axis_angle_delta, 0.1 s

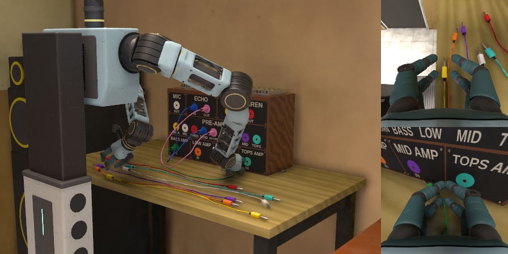R 569 -176 29, 85 37 -38, 40 -92 0, 0, tips 19 -5 132, 19 8 133, -19 7 132, -19 -10 132. L 196 118 64, 2 78 -63, 100 -2 0, 24, tips 19 20 131, 19 -21 131, -19 -20 131, -19 20 131. Base. Camera -915 -1268 511, 73 66 -18, 67 -75 0

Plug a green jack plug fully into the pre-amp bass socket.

right position: -2.5 0.1 0.0; rotation: -0.07 0.24 -0.97 7.7; thumb: 0.0 0.4 -0.1; index: 0.0 -0.8 -0.2; middle: 0.0 -0.6 -0.1; ring: 0.0 0.8 -0.1
left position: 0.0 0.0 0.0; rotation: -0.92 0.40 -0.01 0.1; thumb: 0.0 0.1 0.0; middle: 0.0 0.0 0.0; ring: 0.0 0.0 0.0
base: 0.0 0.0 0.0
